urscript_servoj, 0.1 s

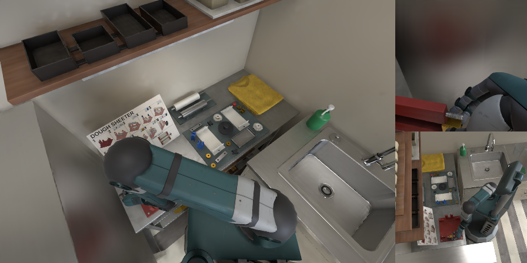R joints -77 59 129 -71 -57, 194 476 168, 62 43 -65, -49 87 11, 17, tips 16 30 124, 24 63 126, 7 62 125. Torso joints 884. Base. Camera 9 174 971, 53 1 -85, 1 -100 0
servoj([-1.3375, 1.0333, 2.2460, -1.2414, -1.0014])
rq_move(209)
set_thumb([0.016, 0.030, 0.124])
set_index([0.024, 0.063, 0.126])
set_middle([0.007, 0.062, 0.125])
set_torso([0.884])
set_base([0.000, 0.000, 0.0000])

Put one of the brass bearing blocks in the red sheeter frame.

servoj([-1.3377, 1.0597, 2.2303, -1.2522, -1.0020])
rq_move(248)
set_thumb([0.018, 0.040, 0.122])
set_index([0.023, 0.054, 0.124])
set_middle([0.006, 0.060, 0.124])
set_base([0.000, 0.000, 0.0002])
